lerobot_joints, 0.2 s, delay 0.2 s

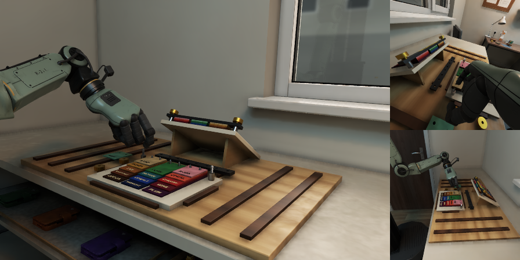R joints -3 7 99 -43 -98 109, 566 -129 71, 36 -13 -92, -32 -95 1, 36, tips 20 18 136, 20 94 137, 8 52 90, -14 48 79. Torso joints 700. Camera -167 -533 277, 93 31 -20, 32 -95 3
{"j1.pos": -2.9, "j2.pos": 7.2, "j3.pos": 99.1, "j4.pos": -43.1, "j5.pos": -98.4, "j6.pos": 109.2, "grip.pos": 31, "thumb_x.pos": 19.9, "thumb_y.pos": 18.4, "thumb_z.pos": 135.8, "index_x.pos": 20.4, "index_y.pos": 94.1, "index_z.pos": 136.6, "middle_x.pos": 8.0, "middle_y.pos": 52.3, "middle_z.pos": 89.6, "ring_x.pos": -13.8, "ring_y.pos": 48.3, "ring_z.pos": 79.4, "t1.pos": 700.3}

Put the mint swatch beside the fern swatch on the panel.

{"j1.pos": -11.3, "j2.pos": 12.1, "j3.pos": 90.9, "j4.pos": -43.7, "j5.pos": -101.6, "j6.pos": 117.4, "grip.pos": 31, "thumb_x.pos": 20.0, "thumb_y.pos": 18.7, "thumb_z.pos": 135.5, "index_x.pos": 20.5, "index_y.pos": 94.1, "index_z.pos": 136.6, "middle_x.pos": 8.0, "middle_y.pos": 52.3, "middle_z.pos": 89.7, "ring_x.pos": -13.8, "ring_y.pos": 48.4, "ring_z.pos": 78.7, "t1.pos": 700.2}
